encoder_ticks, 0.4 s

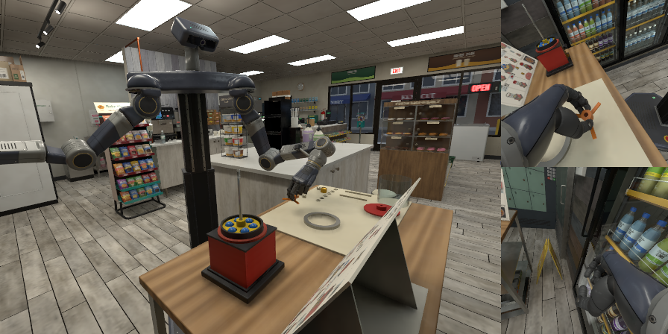R joints 78 59 -29 40 71 -82 -44, 429 -636 1073, 17 38 -91, 98 -17 11, 8, tips 17 31 106, 18 64 108, 7 43 74, -10 40 66, -21 39 59. L joints 72 27 -45 83 61 -112 -67, 356 312 984, -28 -16 -95, -50 87 0, 16, tips 16 -33 124, 24 -64 125, 6 -64 125, -10 -42 56, -22 -42 51. Torso joints 748. Base. Camera 1130 -170 1314, -91 35 -22, 37 93 -4
2934,2719,1723,2506,2861,1111,1545,8,17,31,106,18,64,108,7,43,74,-10,40,66,-21,39,59,2863,2351,1541,2994,2737,777,1283,16,16,-33,124,24,-64,125,6,-64,125,-10,-42,56,-22,-42,51,748,0,0,2048

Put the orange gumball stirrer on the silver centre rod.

2934,2719,1723,2506,2861,1111,1545,8,18,30,106,18,64,108,7,43,74,-10,40,66,-21,40,59,2797,2419,1500,3072,2826,873,1546,1,17,-48,120,22,-56,124,6,-58,123,-10,-43,56,-21,-42,50,747,0,0,2048
